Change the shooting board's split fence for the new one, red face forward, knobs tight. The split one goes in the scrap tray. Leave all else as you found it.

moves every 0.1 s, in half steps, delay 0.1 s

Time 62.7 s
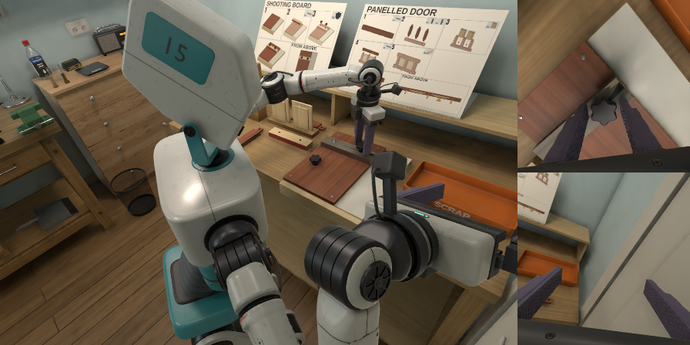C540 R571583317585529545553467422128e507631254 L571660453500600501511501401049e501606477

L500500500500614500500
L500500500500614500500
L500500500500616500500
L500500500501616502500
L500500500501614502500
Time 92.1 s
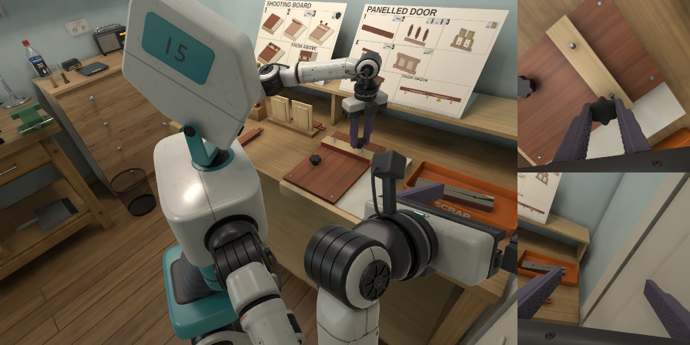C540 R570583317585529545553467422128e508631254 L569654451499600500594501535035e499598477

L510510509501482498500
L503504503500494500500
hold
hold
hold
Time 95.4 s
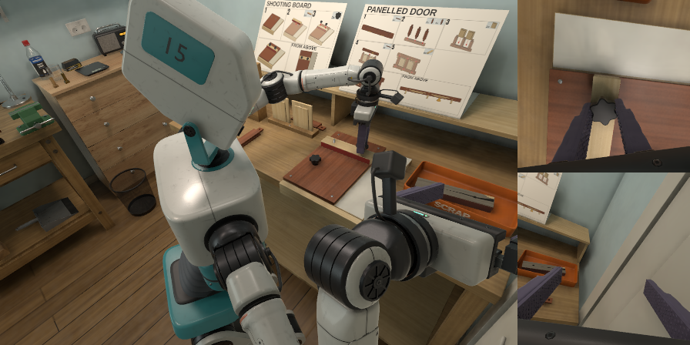C540 R570583317585529545553467422128e508631254 L571660453500600499443499418035e501605477

L501504496501614498500
L501504496501612498500
L501504496501612498500
L501504496501614498500
L501504496501614498500
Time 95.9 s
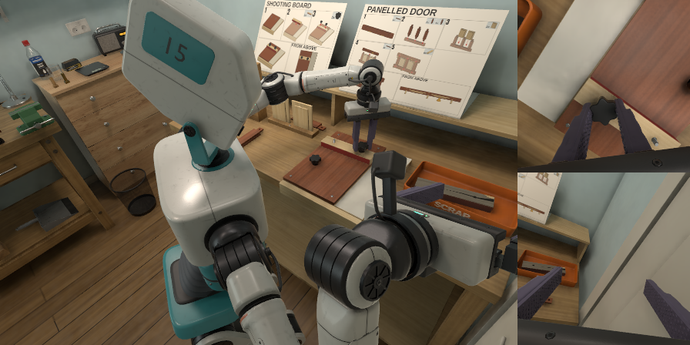C540 R570583317585529545553467422128e508631254 L571660453499600500400499509035e501607477

L501504496501612498500
L501504496501612498500
L501504496499614498500
L499504498499606498514
L499504498499566498500
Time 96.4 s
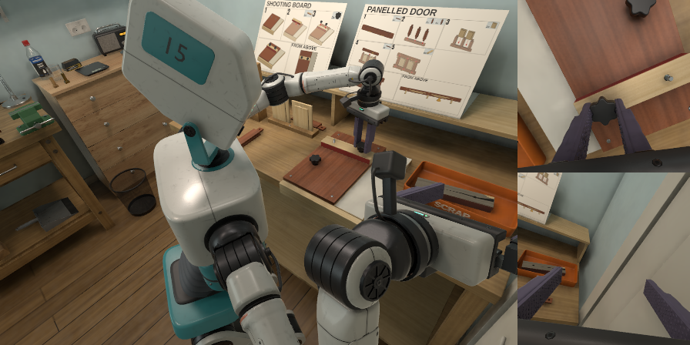C540 R570583317585529545553467422128e508631254 L571660453500600500459500591035e502607477

L499504498498524499500
hold
hold
L502498501
L502498501501492498500
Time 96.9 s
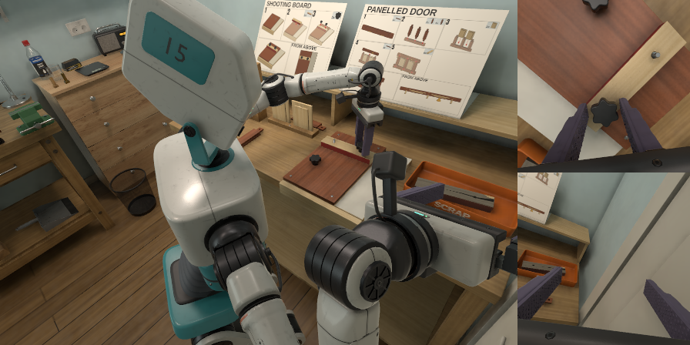C540 R570583317585529545553467422128e508631254 L571661452500600500487500599049e502608477

L502500501501452498500
L500500500500408500500e498490499
L500500500500388500500
L500500500500386500500
L500500500498386499500
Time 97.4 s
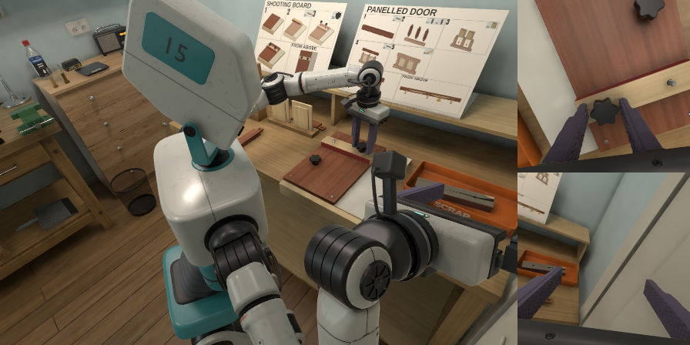C540 R570583317585529545553467422128e508631254 L571660452500600500435500576049e501607477

L500500500498386499500
L500500500498386499500
L500500500500384500500
L500500500500384500500
L500500500498386499500
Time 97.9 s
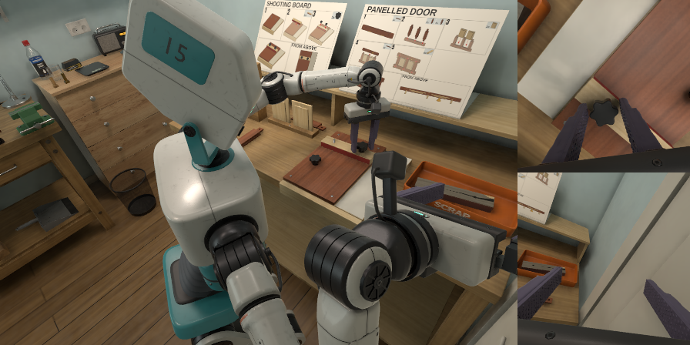C540 R570583317585529545553467422128e508631254 L571660452500600500403500478049e501606477

L500500500498386499500
L500500500500386500500
L500500500500386500500
L500500500500386500500
L500500500500384500500
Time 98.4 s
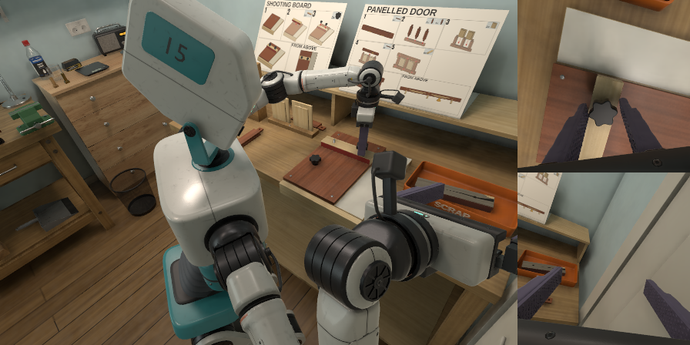C540 R571583317585529545553467422128e508631254 L571660452500600500475500403049e501605477

L500500500498384499500e498488499
L500500500498386499500
L500500500500386500500
L500500500500386500500
L500500500500386500500
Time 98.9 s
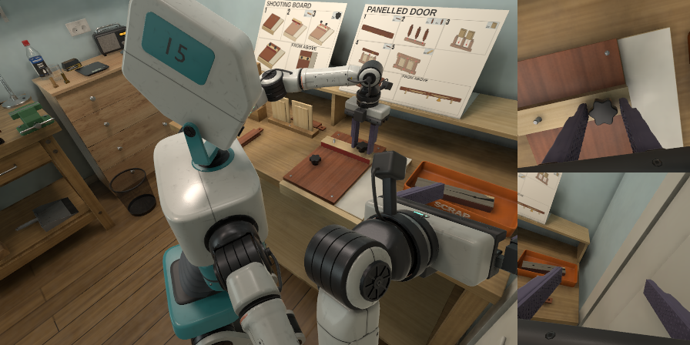C540 R570583317585529545553467422128e508631254 L571660452500600500574500433049e500603477

L500500500500386500500
L500500500500386500500
L500500500498384499500
L498500499498392499477
L500500500500434500500
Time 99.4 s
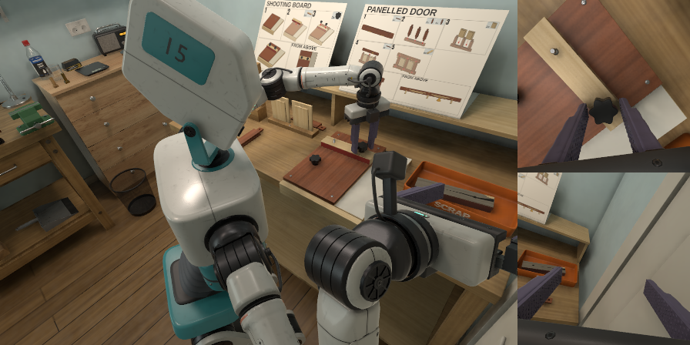C540 R571583317585529545553467422128e508631254 L571660452501600500594499535049e500601477

L500500500499478502500
hold
L500500500500500500500
hold
L498500499500508500500
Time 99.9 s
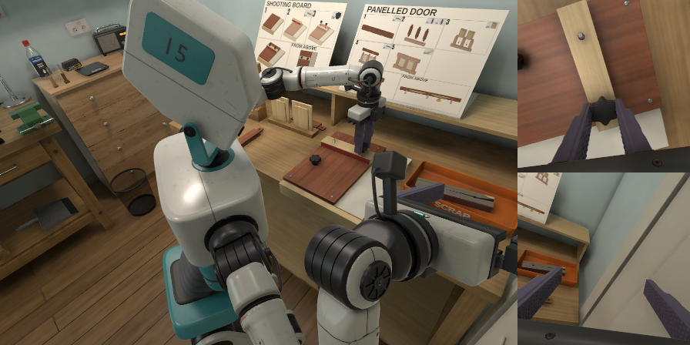C540 R571583317585529545553467422128e508631254 L571660452500600500579500561035e500601476

L498500499500550500500
L498500499500592500500
L500500500500612500500
L500500500500614500500
L500500500500614500500
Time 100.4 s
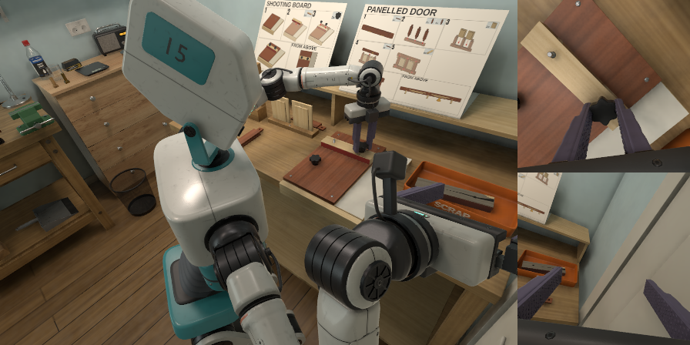C540 R571583317585529545553467422128e508631254 L571660452500600500600500507035e500602477

L500500500500614500500
L500500500501614498500
L502500501501616498500
L502500499500616500500
L502500499501614498500
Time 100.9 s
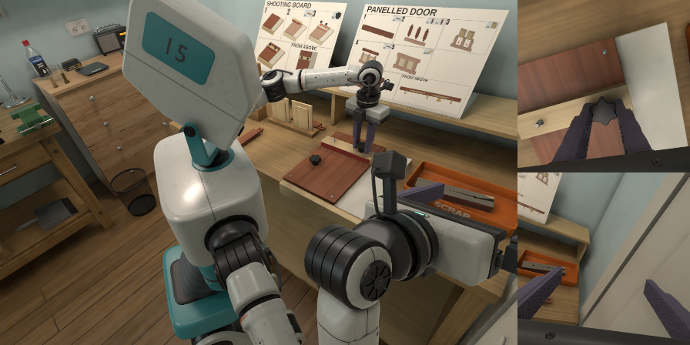C540 R570583317585529545553467422128e508631254 L571660453500600500553500415035e501604477

L502500499501614498500
L502500499501616498500
L502500499501616498500
L503500497501616498500
L503500497501616498500
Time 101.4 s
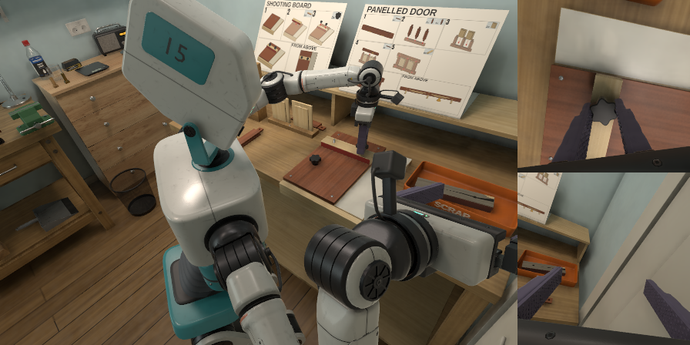C540 R570583317585529545553467422128e508631254 L571661453500600500449500414035e501606477

L503500497501614498500
L501500496501614498500
L501500496501616498500
L501500496500616500500
L501500496500616500500
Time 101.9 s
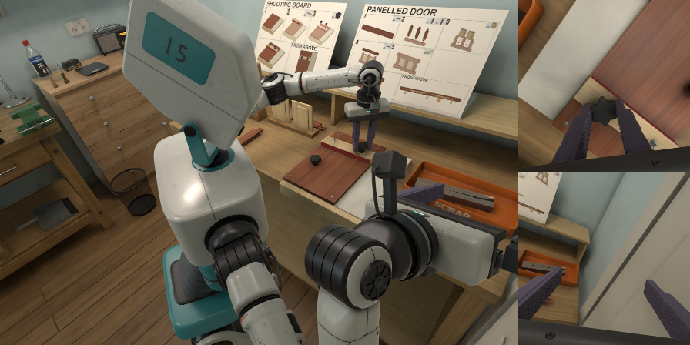C540 R571583317585529545553467422128e508631254 L571661453500600500400500505035e501607477

L499500496498616499500
L499500496500616500500
L499500496500614500500
L499500496500606500514
L499500496500568500500
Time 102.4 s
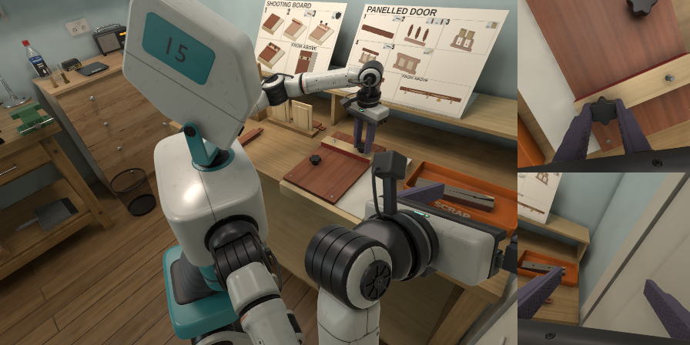C540 R571583317585529545553467422128e508631254 L571661453500600500458500591035e502608477

hold
L499500498500504500500
hold
L499500502
hold
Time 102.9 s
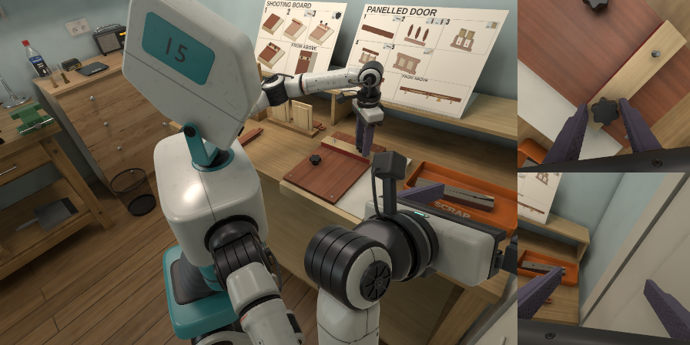C540 R570583317585529545553467422128e508631254 L571661452500600500488500599049e502608477

hold
L500500500500450500500
L500500500500402500500e496488501
L500500500500388500500
L500500500498386499500
L500500500498384499500
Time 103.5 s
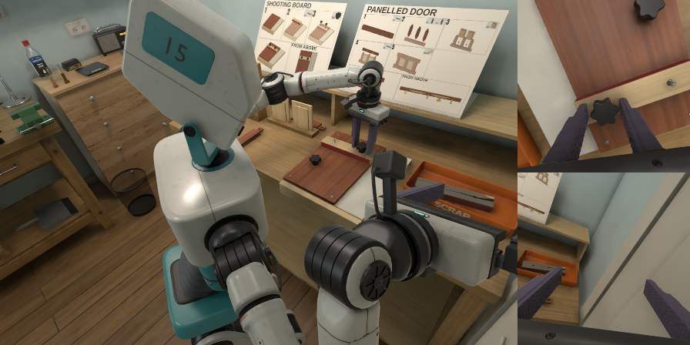C540 R570583317585529545553467422128e508631254 L571661452500600500435500576049e501606477

L500500500500384500500
L500500500500386500500
L500500500500386500500
L500500500500386500500
L500500500498386499500
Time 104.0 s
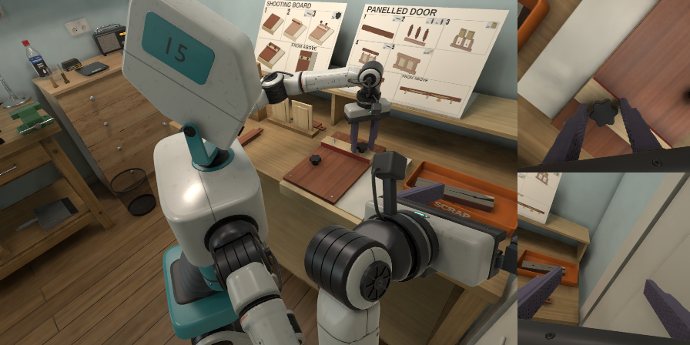C540 R570583317585529545553467422128e508631254 L571661452500600500403500478049e501606477

L500500500498386499500
L500500500500386500500
L500500500500384500500
L500500500500384500500
L500500500500386500500
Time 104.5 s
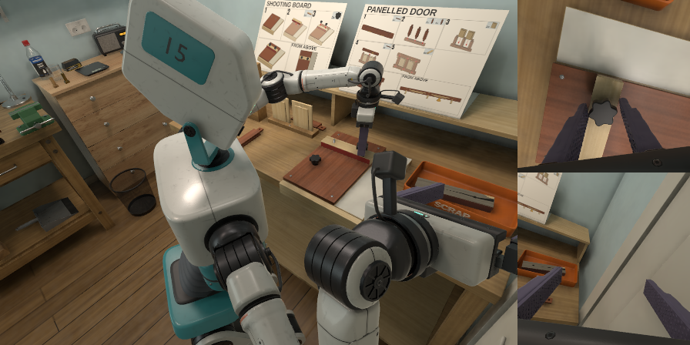C540 R571583317585529545553467422128e508631254 L571661452500600500475500403049e501605477

L500500500500386500500
L500500500500386500500
L500500500500386500500
L500500500500386500500
L500500500500386500500
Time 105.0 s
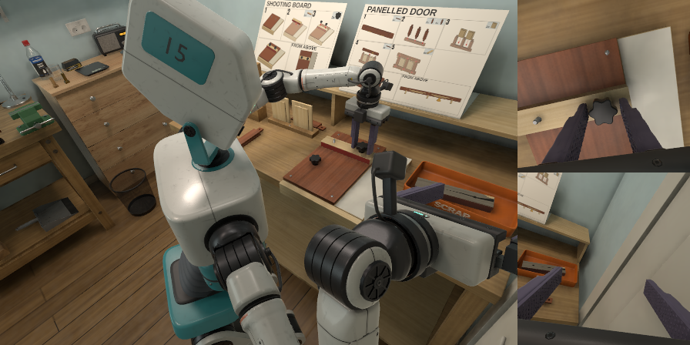C540 R570583317585529545553467422128e508631254 L571661452500600500574500433049e501604477

L500500500500384500500
L500500500500384500500
L500500500500386500500e497486497
L500500500500394500477
L500498500500434500500
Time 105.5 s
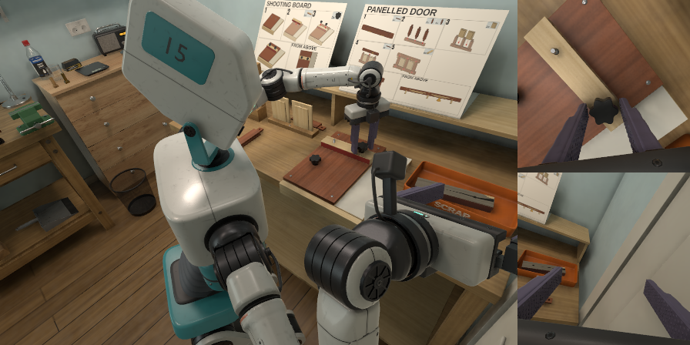C540 R571583317585529545553467422128e508631254 L571661452500600500594500535049e500602477

L500500500
L500500500498496499500
hold
hold
L498500499500510500500
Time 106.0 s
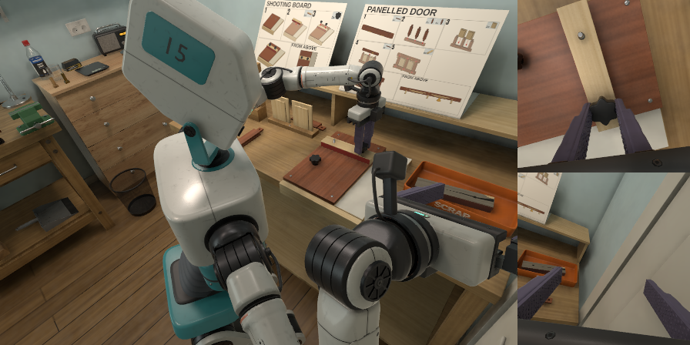C540 R571583317585529545553467422128e508631254 L571661452500600500579500561036e500601476

L498500499500550500500
L498500499500592500500
L500500500500610500500
L500500500500614500500
L500500500500616500500
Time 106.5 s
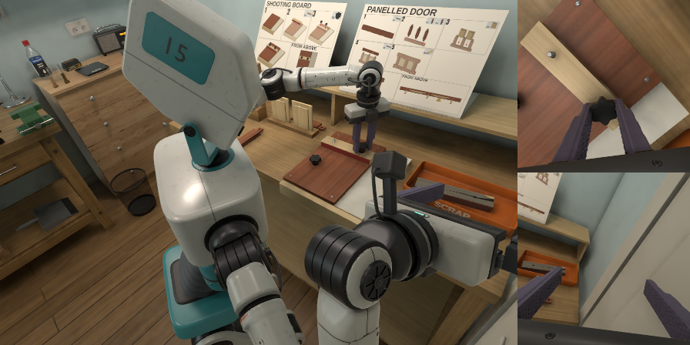C540 R570583317585529545553467422128e508631254 L571661452500600500600500508035e500602477

L500500500500616500500
L500500500501614498500
L502500501501614498500
L502500499500614500500
L502500499501616498500
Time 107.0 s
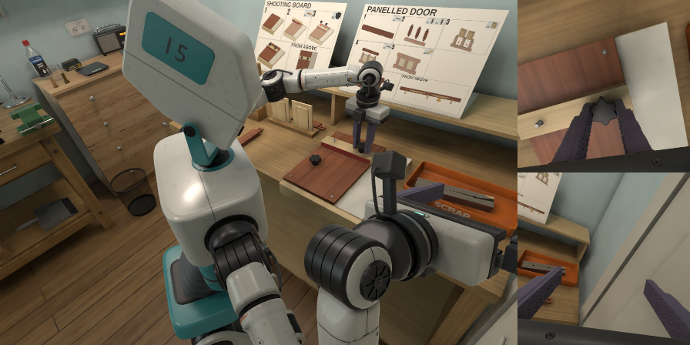C540 R570583317585529545553467422128e508631254 L571661452500600500553500415035e501604477

L502502499501616498500
L502502499501614498500
L503502497501614498500
L503502497501616498500
L503500497501616498500
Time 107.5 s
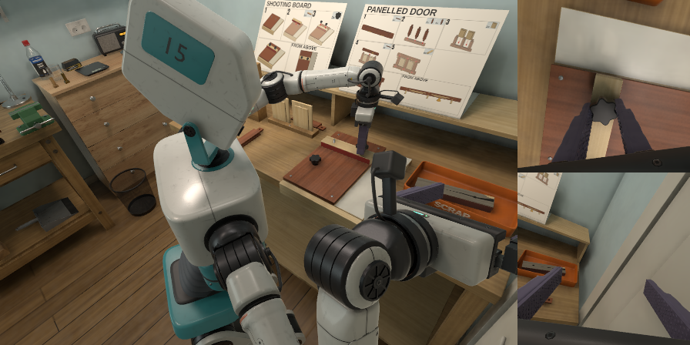C540 R570583317585529545553467422128e508631254 L571661453500600500450500414035e501606477

L503500497501616498500
L501500496501616498500
L502500494501616498500
L502500494500616500500
L502500494498616499500
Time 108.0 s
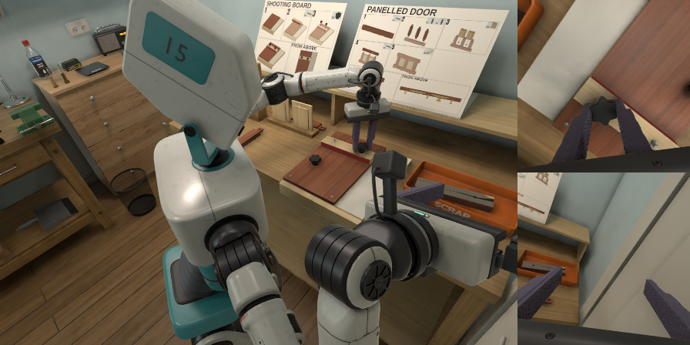C540 R571583317585529545553467422128e508631254 L571661453500600500400500505035e501607477

L499500496498614499500
L499500496500614500500
L499500496500616500500
L499500496500608500514
L499500496500568500500
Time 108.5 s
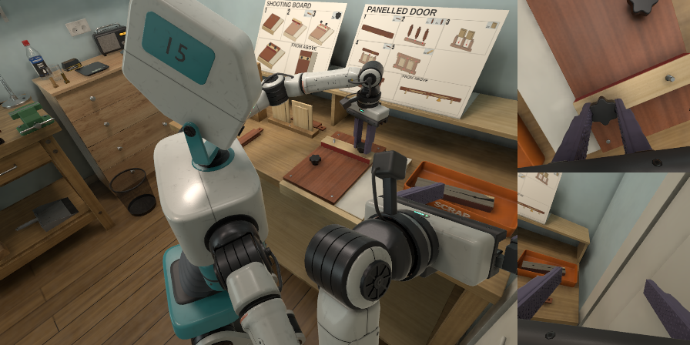C540 R571583317585529545553467422128e508631254 L571661453500600500458500591035e502608477

hold
L499500498
L499500502500492500500
L499500502500452500500
L500500500500408500500
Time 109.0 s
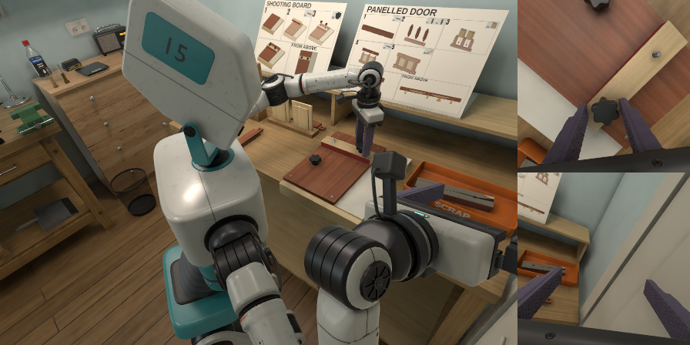C540 R570583317585529545553467422128e508631254 L571661452500600500485500599049e502608477

L500500500500388500500
L500500500498386499500e498490501
L500500500498386499500
L500500500500384500500
L500500500500384500500
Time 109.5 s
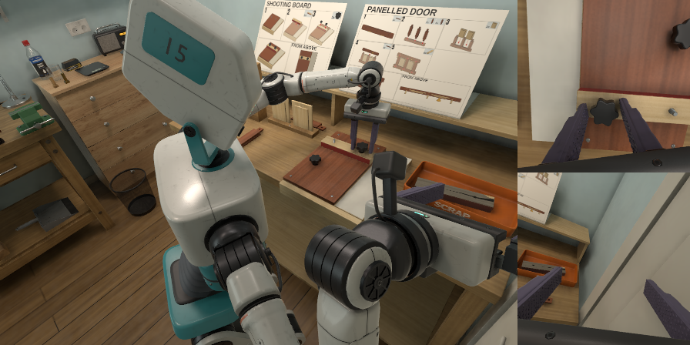C540 R570583317585529545553467422128e508631254 L571661452500600500409500542049e501607477

L500500500498386499500
L500500500498386499500
L500500500500386500500
L500500500500386500500
L500500500500386500500
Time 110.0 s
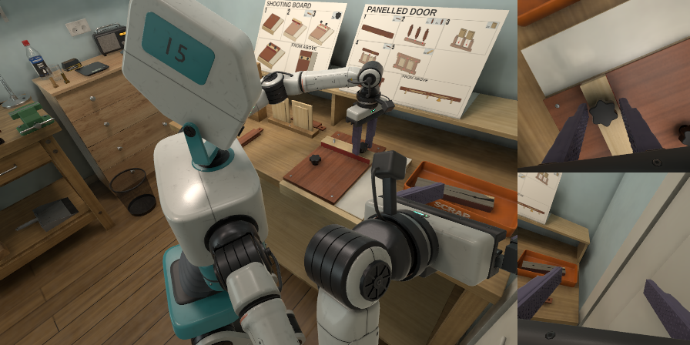C540 R570583317585529545553467422128e508631254 L571661452500600500421500439049e501606477

L500500500500384500500
L501500498500384500500
L500500500500386500500
L500500500500386500500
L500500500500386500500
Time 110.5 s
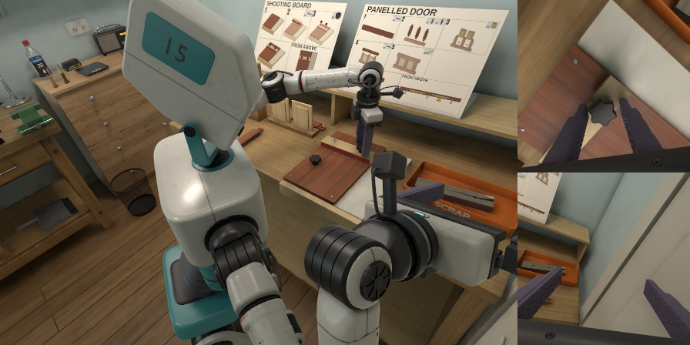C540 R570583317585529545553467422128e508631254 L571661452500600500518500402049e501605477

L500500500500386500500
L500500500500386500500
L500500500500386500500e496488499
L500500500500384500500
L500500500500384500500
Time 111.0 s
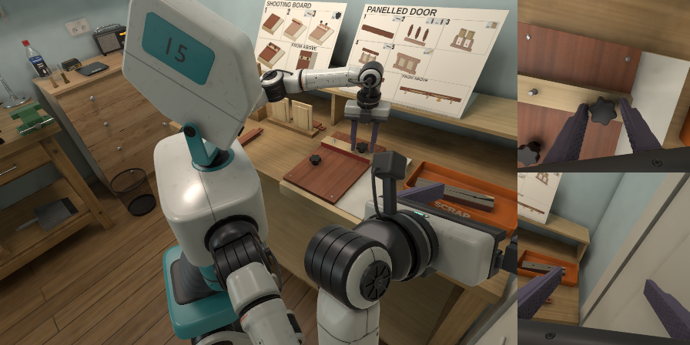C540 R571583317585529545553467422128e508631254 L571661452500600500595500470049e501603477

L500500500500386500500
L500500500500394500477
L500500500500434500500
hold
L500500500500496500500
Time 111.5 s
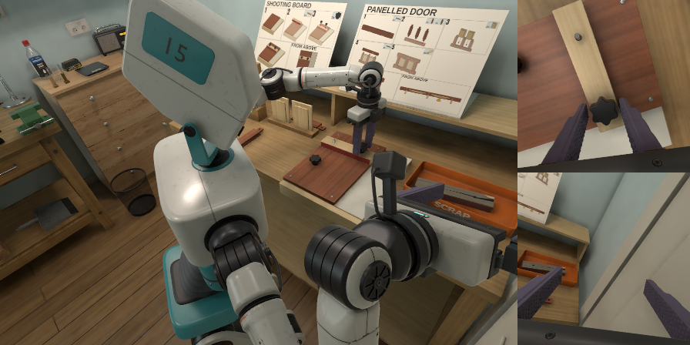C540 R570583317585529545553467422128e508631254 L571661452500600500580500560049e500601476

hold
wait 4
L498500499
hold
hold
L498500499500550500500
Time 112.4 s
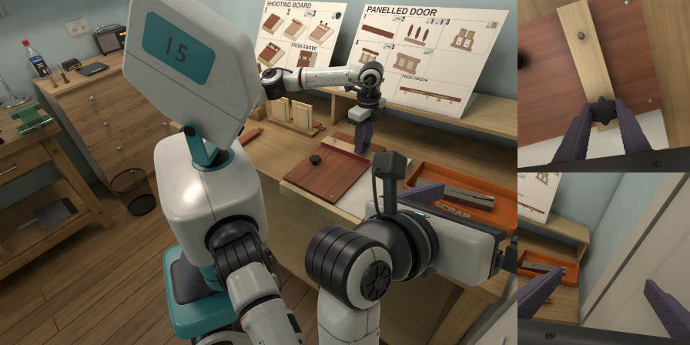C540 R571583317585529545553467422128e508631254 L571661452500600500579500561036e500601476

L498500499500598500500
L498500499500614500500
L498500499500614500500
L498500499500614500500
L500500500500616500500
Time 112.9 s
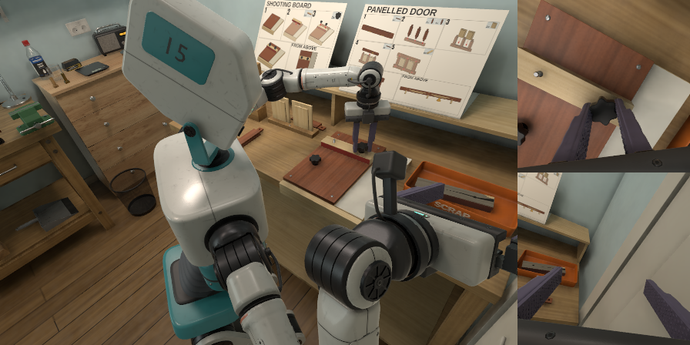C540 R571583317585529545553467422128e508631254 L571661452500600500597500475036e500603477

L500500500500616500500
L500500500500614500500
L500500500500614500500
L501500498500614500500
L501500498500616500500
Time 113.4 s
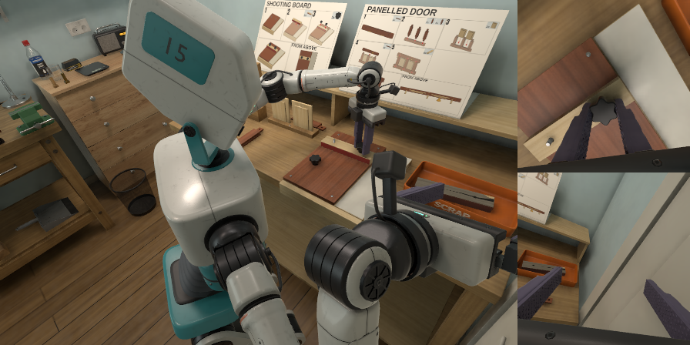C540 R570583317585529545553467422128e508631254 L571661453500600500523500403036e501605477

L501500498500616500500
L501500498501614498500
L501500496501614498500
L501500496501616498500
L501500496501616498500
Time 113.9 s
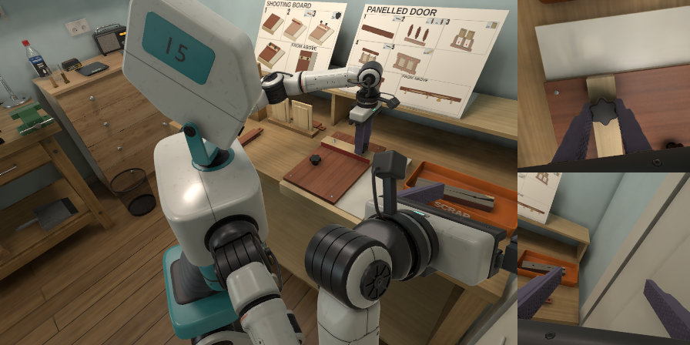C540 R571583317585529545553467422128e508631254 L571661453500600500424500434036e501606478

L501500496501616498500
L499500496501616498500
L500500494500616500500
L500500494500616500500
L497500495500614500500
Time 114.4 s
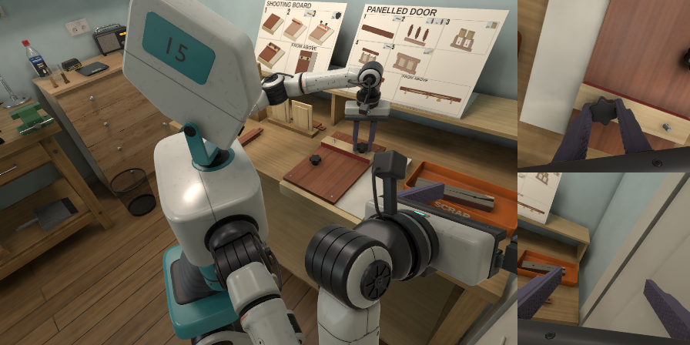C540 R571583317585529545553467422128e508631254 L571661453500600500407500537036e501607477

L497500495500614500500
L497500495500616500500
L497500495500608500514
L497500497500568500500
hold
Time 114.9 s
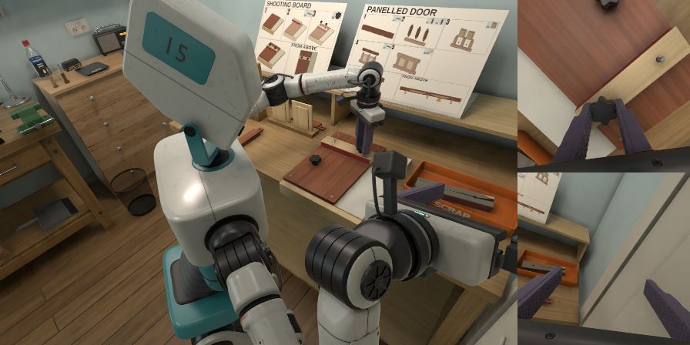C540 R571583317585529545553467422128e508631254 L571661453501600500483500599036e501608478

hold
L497500497
hold
L500500500500492500500
L500500500500452500500
